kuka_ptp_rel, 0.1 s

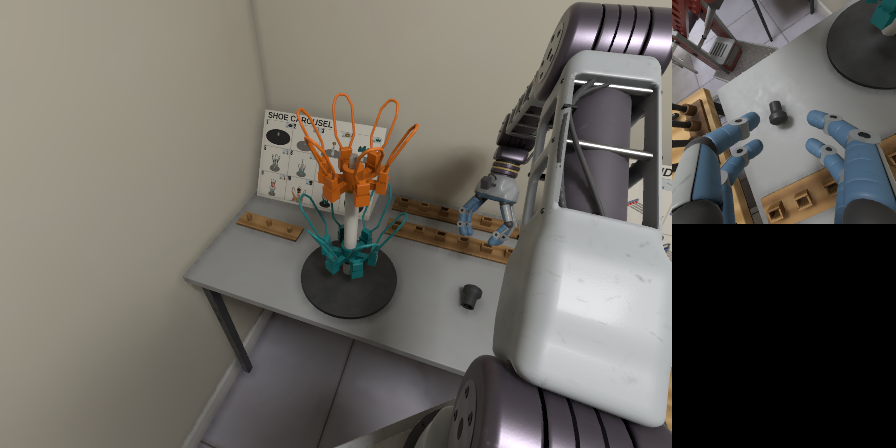R joints 42 60 75 2 79 -63, 654 -353 132, -40 40 -82, 89 40 -23, 52, tips 18 -34 147, 18 34 147, -18 34 147, -18 -34 147. Torso joints 483. Base. Head -19 44. Camera 252 163 698, 68 -23 -69, -32 -95 0

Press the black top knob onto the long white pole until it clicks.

PTP_REL {A1 0.41, A2 3.15, A3 -3.26, A4 0.00, A5 2.46, A6 -3.52}
GRIP(52.3)
